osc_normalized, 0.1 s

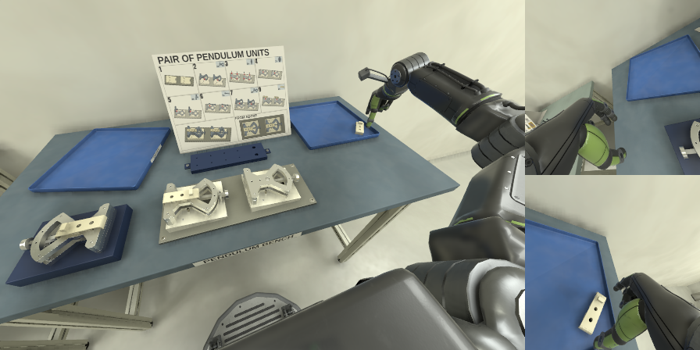R 548 -618 60, 1 0 -100, 77 -64 1, 61, tips 15 -5 125, 15 98 125, 7 44 74, -10 40 66, -21 39 59. L 420 479 180, 0 0 -100, -96 -26 0, 49, tips 15 -14 124, 24 -79 126, 6 -79 125, -10 -40 66, -22 -39 59. Base. Camera 96 -26 406, 64 -22 -74, -33 -94 0

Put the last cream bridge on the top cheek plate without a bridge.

[0.006, 0.011, -0.010, 0.000, 0.000, 0.000, -0.26, 0.000, 0.000, 0.000, 0.000, 0.000, 0.000, 0.000, 0.000, 0.000, 0.000, 0.000, 0.000, 0.000, 0.000, 0.000, 0.000, 0.000, 0.000, 0.000, 0.000, 0.000, -0.03, 0.000, 0.000, 0.000, 0.000, 0.000, 0.000, 0.000, 0.000, 0.000, 0.000, 0.000, 0.000, 0.000, 0.000, 0.000, 0.000, 0.000, 0.000]
